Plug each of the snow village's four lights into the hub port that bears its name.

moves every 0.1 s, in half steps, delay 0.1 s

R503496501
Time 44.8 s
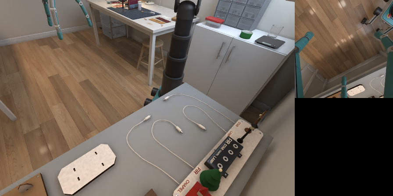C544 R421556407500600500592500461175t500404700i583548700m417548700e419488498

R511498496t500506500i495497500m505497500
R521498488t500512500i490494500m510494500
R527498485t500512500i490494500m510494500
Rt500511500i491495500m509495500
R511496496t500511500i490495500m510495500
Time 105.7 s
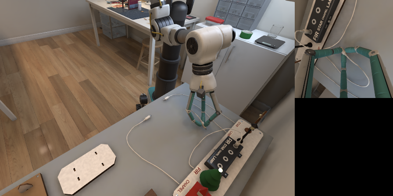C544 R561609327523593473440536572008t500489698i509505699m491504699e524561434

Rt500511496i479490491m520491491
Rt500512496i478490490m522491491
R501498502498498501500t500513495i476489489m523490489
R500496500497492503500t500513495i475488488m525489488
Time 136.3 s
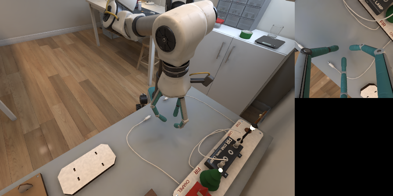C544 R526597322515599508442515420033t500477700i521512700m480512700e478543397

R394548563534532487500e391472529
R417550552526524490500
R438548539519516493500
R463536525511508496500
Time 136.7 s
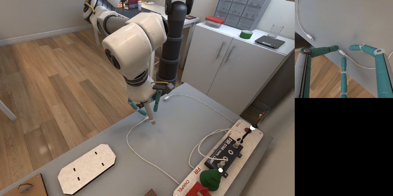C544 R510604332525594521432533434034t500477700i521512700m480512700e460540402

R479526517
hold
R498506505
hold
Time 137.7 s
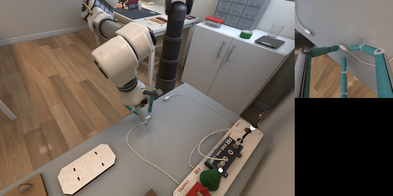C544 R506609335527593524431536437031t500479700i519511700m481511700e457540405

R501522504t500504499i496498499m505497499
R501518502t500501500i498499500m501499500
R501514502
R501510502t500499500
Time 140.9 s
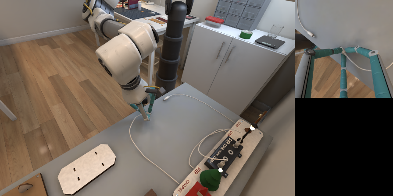C544 R508608336527593524430536438007t500489698i509505699m492504699e457541406

R504496500498500501500t500516494i473486486m528487486
R512490498493498503500
R526478490485492506500
R548466479476486509500
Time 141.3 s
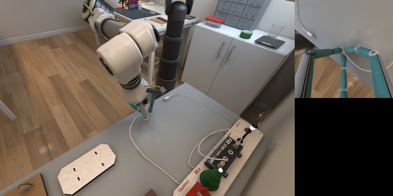C544 R508608336526594523430534437006t500489697i509505699m492504699e458541406

R569454467465478514500i472487486m529487485
R590446456455472517500
R606444448449468522500
R617450442446466525500
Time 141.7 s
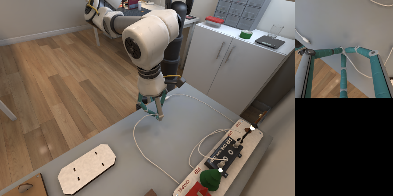C544 R518602329517598507437516424006t500489697i508505699m492504699e460542404

R624458437445464530500
R625466436445464534500m530488485
R625474436447464536500
R625484434448466537500
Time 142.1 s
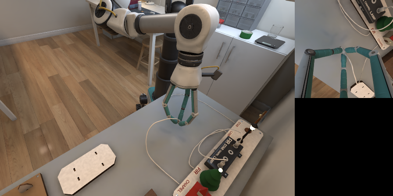C544 R536596317502598480453483413006t500489697i509505699m493504699e471542398

R624492432454468535500e598486455
R621502431459472533500e604482458
R613508432467478526500e605478461
R600514437477486518500t500515495i471487486m530488485e602478469
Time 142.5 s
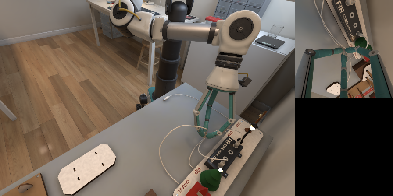C544 R555594305490589456473455415006t500489697i509505699m493504699e487540391

R582518447485492510500
R561518459
R542518471t500518493i474485487m527485486
R525512482
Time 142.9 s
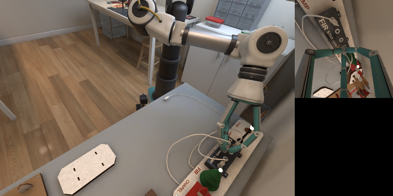C544 R567597296486585449481447418006t500489697i508505699m493504699e502537387

R513508490500498500500
R507504497
R504500500
hold
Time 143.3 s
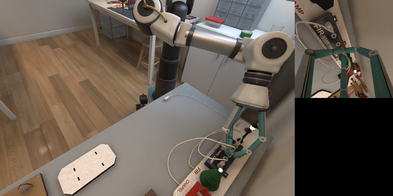C544 R570599294486585448481447418006t500489697i509505699m492504699e507536386

hold
R501502502500494504500
R501508504500490506500
R501512504501488508500
R503514503500490506500
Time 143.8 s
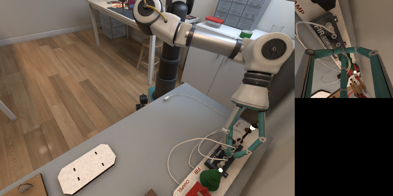C544 R570600294486584448484446417006t500489697i509505699m492504699e507536386

R503516503500492504500
R501516504
R499516503
R499514503
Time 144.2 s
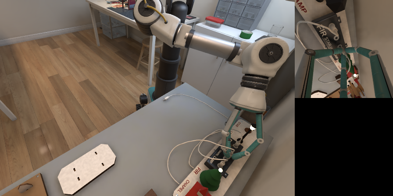C544 R570602294486584448490446416006t500490697i509505699m492504699e507536387

R499512503
hold
hold
hold
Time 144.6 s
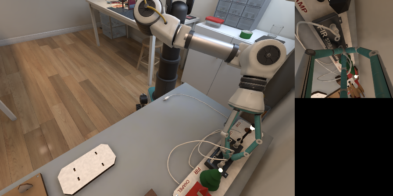C544 R570603294487584447490446417006t500491697i508506699m492504699e507536387

R501502502t500522491i467480482m534480481
R501498502t500523490i465479480m535479479
R501496502t500524490m536479479
Rt500523490
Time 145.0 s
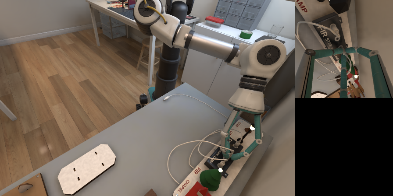C544 R570603294487584447490446416005t500491696i508505699m492504699e507536387

Rt500517494i474484487m527485486
R500498500502502499500t500504500i491494496m509495496
R499498498511504496500t500496502i503501500m496503500
R500496494524508491500t500495503i504502501m495504501
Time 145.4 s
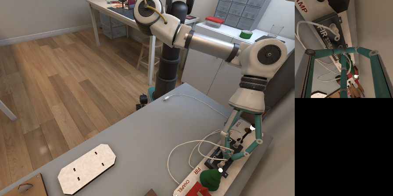C544 R570603294487584448489446416008t500489698i509506699m492504699e507536387

R499494492534512487500t500495502i504502501m495503500
R501492491537512486500
R502492495539512485500t500500499i501500500m499500500
R500490494537512484500t500501500m501500500
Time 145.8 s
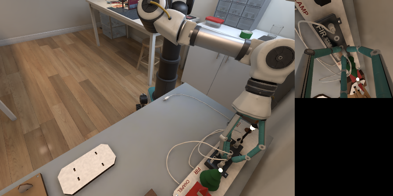C544 R570603293490593464481462409018t500484700i513508700m486508699e511533384

R501492497527510487500t500501500
hold
hold
hold
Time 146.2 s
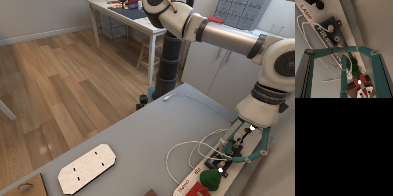C544 R570603293494597478475477406017t500485700i513507700m487508699e515527381

hold
Rt500503500i497499500m502499500
Rt500505500i495498500m504497500
Ri496498500
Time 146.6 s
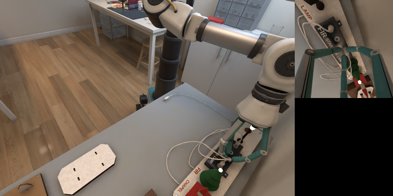C544 R570603293494597478475477406014t500487700i512507700m488507699e516527381

Rt500506498i492495497m508496497
Rt500505497i492495496m508496496
R501502502t500499500i499500500m501501500
R499504503t500497502i502502502m498503503
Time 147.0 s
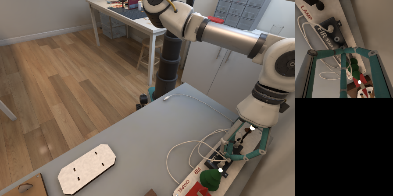C544 R570603293495597478475477406000t500493697i506503698m494503697e516527381

R499506503
R500506504m499501501
R499506503
hold
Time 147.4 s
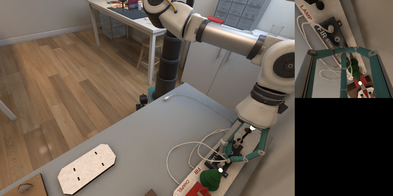C544 R570604294495597478475477406008t500490700i510505700m491505700e516527381

R501502502
hold
hold
Ri498499499
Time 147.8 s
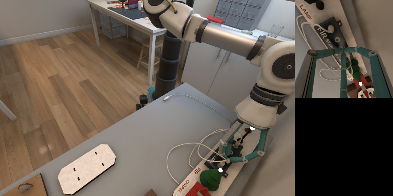C544 R570604294495597478475477406008t500490700i510506700m491505700e516527381

Rm501500499
hold
Rt500497500i500500499m499502499
R501492504
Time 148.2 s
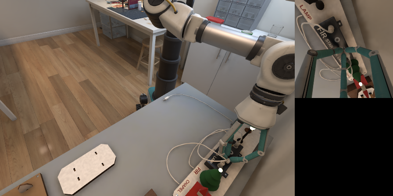C544 R570604294495597478475477406008t500490700i510506700m491505699e516527381

R501486502i501501499m498503500e497492493
R500478500503506497500t500497500i503502500m496504501e498486490
R499474498506514493500m497502501e504482488
R501476497508526488500t500495500i505503501m495502501e512482487
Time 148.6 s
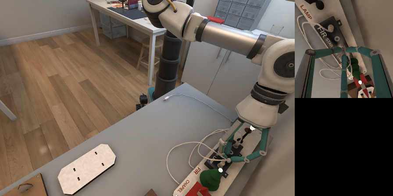C544 R569603293495598479473478406016t500486700i512507699m488508699e515527380

R500482496511536485500t500497500i503501501m498500500
R500486494514544482500t500497500i503502501m497501500
R498490494516548481500t500498500i502501500
R498492494516548481500
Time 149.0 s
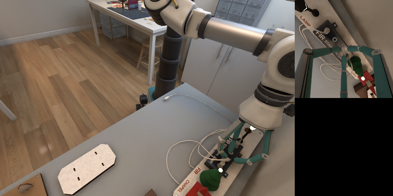C544 R570600293500599486454487412024t500482700i516509700m484509700e517524379

R498496494516548481500
R498496494514544482500
R499496496513538484500
R497498499508526488500
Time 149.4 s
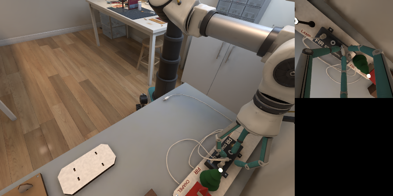C544 R570600292507600494433500426026t500480700i517510700m483510700e520521377

R501496502504514494500
hold
hold
hold
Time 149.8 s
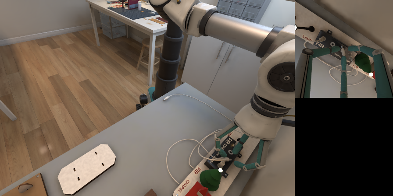C544 R570600292511599496427505432026t500480700i517510700m483510700e520520377

R497504508500510504500t500501500i499499500m501499500
R494510513501520508500t500506498i494496498m507496498
R491518516502526510500t500502500i498499500m501499500
R491520516502526510500
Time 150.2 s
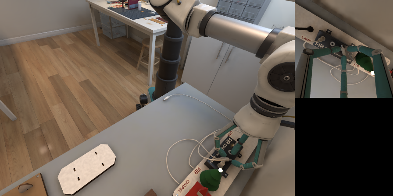C544 R569601292508600496423503437018t500484699i513508699m487508699e521520377

R494522513501520508500
R497522508
R500518504
R501514504t500503500i498499500m503499500
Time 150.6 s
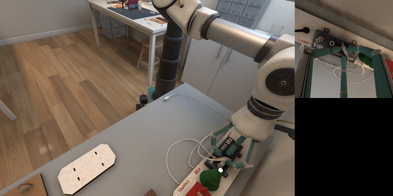C544 R567605294504600496416501445021t500483700i515508700m485509700e523521379

Rt500504499i495497499m505497499
R501502504t500511496i487492495m514492495
Rt500503499i497498499m503498499
Rt500498502i501501501m499502501
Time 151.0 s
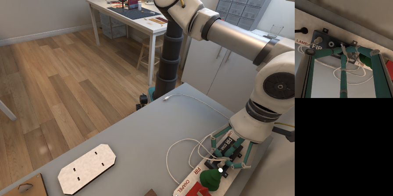C544 R568607294503600496416500445010t500489698i511505699m490505698e524521379

R504498509500504500500
R507498517500508500500t500497501i500501501
R512498525500512500500t500499500i499501500
R517498532500516500500
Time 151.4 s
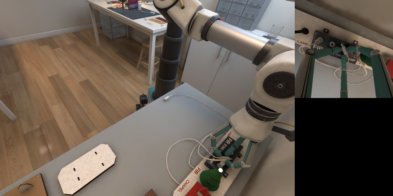C544 R568607295503600496415501447016t500485700i513507700m488507700e524522379

R517498532500516500500t500501500
R515496528500516500500
R510496520m500499500
Rt500498500i501501500m498500500
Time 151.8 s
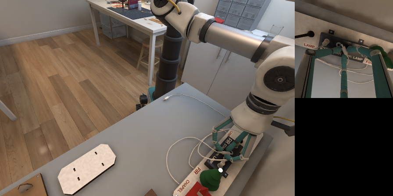C544 R570607299503600495411501455016t500486700i513508700m488508700e522526382

Rt500496500i503502500m496502500
R501498504
hold
hold
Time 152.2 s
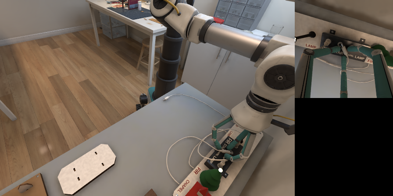C544 R571606300503600495410501456023t500482700i515510700m484509700e522527382

hold
R501496504t500499500i501500500m499501500
R501490504
R501482504500502500500t500498500i502500500m498501500e491494493
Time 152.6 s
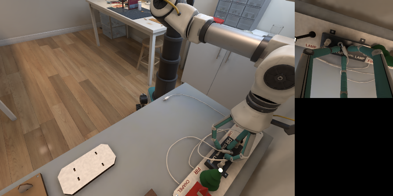C544 R571606300503600495410501456024t500481700i516510700m484510700e522527382

R499474503500508496500t500497500i502501500m498501500e484496493
R494470502503516490500t500499500
R492470501504530483500t500498500i502501500m498501500
R489474500507538478500
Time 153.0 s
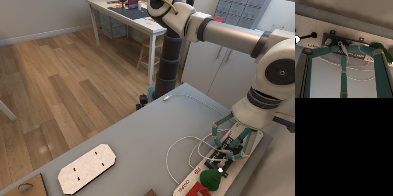C544 R571603300506600496408503460029t500479700i518510700m482511700e519527382

R487480501509546473500
R486486501508548471500
R486492501508550471500
R484496502509548473500
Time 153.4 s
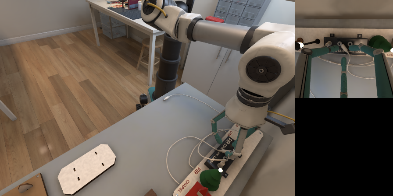C544 R570600300519598497403518484032t500478700i519511700m481511700e514531383

R486500501508544476500
R490500502507538478500
R493502503504530481500
R495500504503522486500
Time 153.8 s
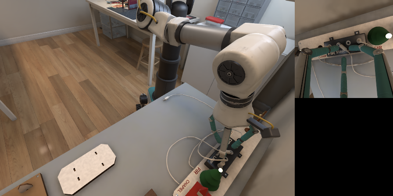C544 R568600299531595495405531508032t500478700i519511700m481511700e510536387

R497500503502514493500
R499498503
hold
hold
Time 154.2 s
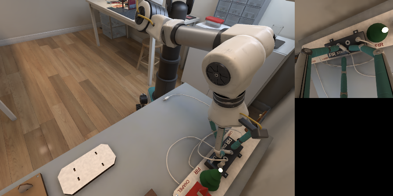C544 R568600299535593494408536516032t500478700i519511700m481511700e509539390

R501496502500500500500
hold
R501498502t500504500i496498500m503498500
R503506503t500506500i495497500m505497500
R503516503
R506522504t500505498i494497498m505497498
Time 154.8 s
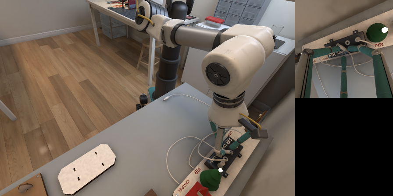C544 R568601299535593494408536516023t500483700i515509700m484509700e509539390

R503522503t500501500i499500500m501499500
R503518503
R501514502
R501510502i501500500
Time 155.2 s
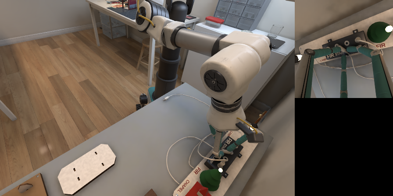C544 R568605299535593494408536516019t500484700i513508700m486508700e509539390

R503508501
R505504502
R508504503
R510504503
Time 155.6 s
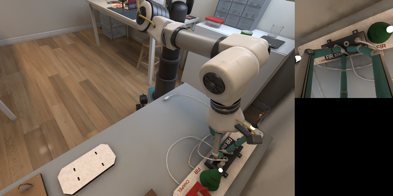C544 R568606299535593494408536516019t500484700i514508700m486508700e510539390

R511504502t500499500
R511502502
R511502502
R510502503
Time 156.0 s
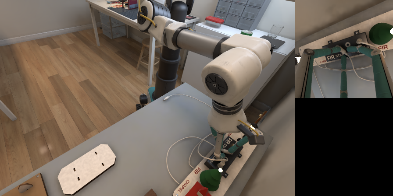C544 R570606299535593494408536516019t500484700i514508700m486508700e511539390

hold
hold
Ri497498500m503499500
Ri495497500m505498500
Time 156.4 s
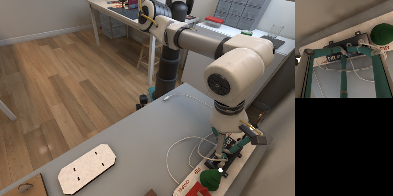C544 R570606299535593494408536516019t500484699i514508700m486508700e511538390

Rm505497500
Ri495497500m505497500
Rt500501500i497499499m502499499
Rt500508497i489494495m510494495
